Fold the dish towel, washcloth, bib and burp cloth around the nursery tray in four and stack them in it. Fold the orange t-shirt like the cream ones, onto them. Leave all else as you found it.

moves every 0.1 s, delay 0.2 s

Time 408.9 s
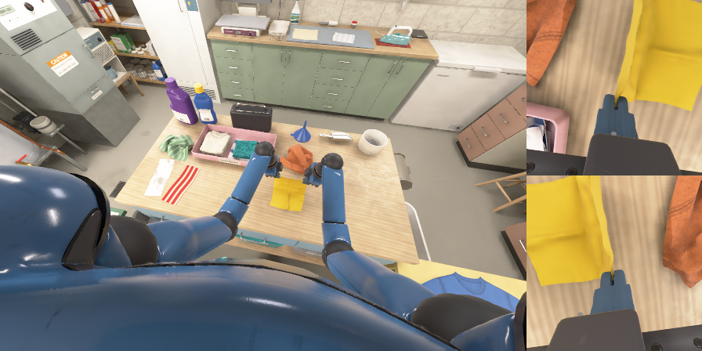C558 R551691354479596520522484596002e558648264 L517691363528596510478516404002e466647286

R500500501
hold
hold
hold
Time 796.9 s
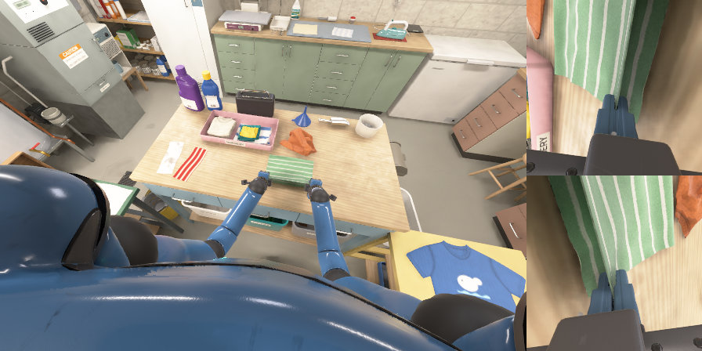C558 R565711364511570571515429568006e556654245 L505711375520569569485572432002e457654265

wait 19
R500499500500500500510 L499499500500500500512
R501498501500500500508 L500498501
R501497502500500500516 L500497502500500500520
R501496503 L501496504
R501496503 L500496503
R500493499 L499493499
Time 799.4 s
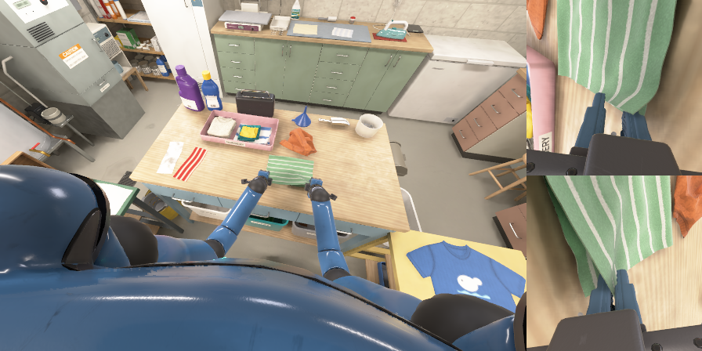C558 R565710365511570571515429568014e556654245 L505710377520569569485572432022e457654266

R499490494 L498491493
R498487490 L498488489
R498485488 L497485488
R498485488 L496485488
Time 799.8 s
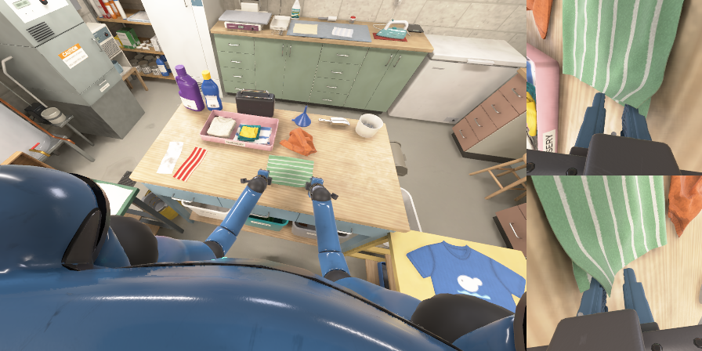C558 R565706363511570570515429569022e556654242 L504706374520569569485572432022e456654263

R498486489 L497485489
R498487491 L498488491
R498490492 L498490493
R499494496 L498494496
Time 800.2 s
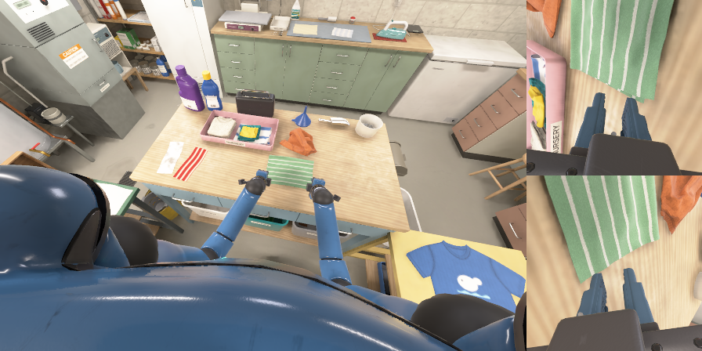C558 R564699358511570571515429568022e556655237 L503700370520569569485572432022e453655258

L500498499
L500500500
R500500500
hold
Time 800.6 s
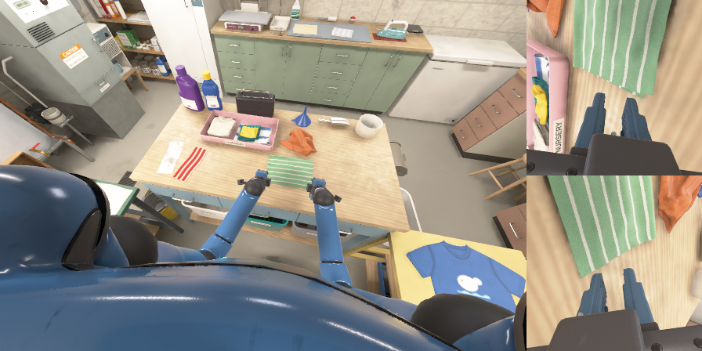C558 R564698357511570571515429568022e556655236 L502698368520569569485572432022e453655257

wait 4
B501500500
B506500500
L500500500 B514500500
L500501501 B521499500
